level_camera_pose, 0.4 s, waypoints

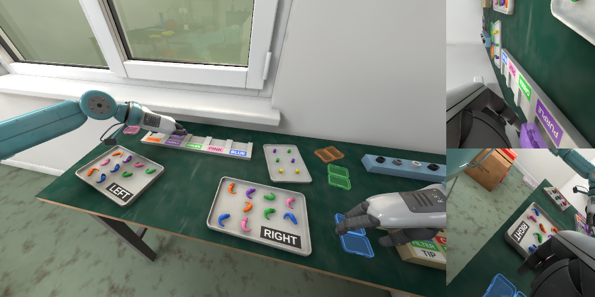R 266 322 108, -1 100 0, -97 -1 25, 40, tips 15 9 125, 16 84 126, 7 44 74. L -161 323 438, 17 72 67, -97 1 23, 29, tips 15 -15 124, 15 -76 125, 6 -43 66. Base. Camera 357, 0 68 74, 100 0 0
R566581277499600500403499525040t500500500i500500500m500500500 L460581360517572567403501523029t500500500i500500500m500500500 B500500500

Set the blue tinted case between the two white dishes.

R566586277499600500403499525032t500506500i500496500 L460583359517572567403501524030t500501500i500499500
